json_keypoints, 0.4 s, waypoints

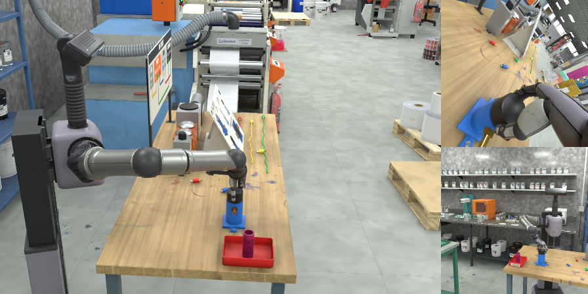R 554 -216 116, -1 -2 -100, 47 88 -2, 51, tips 13 8 105, 20 72 105, 6 71 105, -8 34 50. Base. Camera 82 -1622 945, 26 88 -40, 96 -27 2
{"arm": {"points": [555.0, -213.7, 236.5, 537.6, -246.8, 117.0, 571.1, -184.4, 115.9], "thumb": [12.8, 7.9, 104.6], "index": [20.2, 71.7, 105.1], "middle": [5.5, 71.0, 105.1], "ring": [-8.4, 34.2, 50.2]}, "base": [0.0, 0.0, 0.000]}

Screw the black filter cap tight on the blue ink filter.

{"arm": {"points": [554.1, -213.6, 236.5, 526.0, -218.0, 116.5, 581.6, -207.9, 116.4], "thumb": [13.1, 24.9, 102.6], "index": [19.0, 61.6, 104.4], "middle": [5.2, 61.7, 103.7], "ring": [-8.4, 34.7, 47.9]}}
